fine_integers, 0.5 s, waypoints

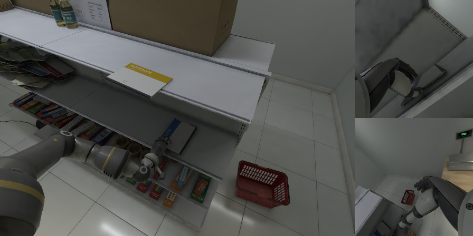R 388 -63 1536, 34 80 -49, 81 -51 -28, 81, tips 13 -10 103, 18 89 104, 3 90 105, -11 90 102, -24 88 86. L 491 482 978, 53 53 -66, -47 -46 -76, 27, tips 13 -20 105, 18 -59 106, 3 -59 105, -11 -59 102, -23 -61 92. Camera 340 -22 1691, 25 67 -70, 95 -30 5
38800,-6265,153585,-20426,-9193,-9671,8060,1252,-1035,10329,1776,8898,10427,330,8962,10528,-1055,8989,10218,-2368,8784,8577,49130,48185,97804,-21405,8925,-4020,2651,1269,-1973,10461,1751,-5900,10572,289,-5868,10545,-1057,-5881,10181,-2281,-6092,9190

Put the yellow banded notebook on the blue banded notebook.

38812,-6252,153581,-20426,-9196,-9667,8060,1252,-1034,10330,1776,8898,10428,330,8961,10529,-1056,8989,10218,-2368,8783,8577,49271,48380,98702,-22005,9175,-3777,2638,1311,-2000,10488,1752,-5937,10570,291,-5884,10551,-1055,-5885,10178,-2292,-6119,9190
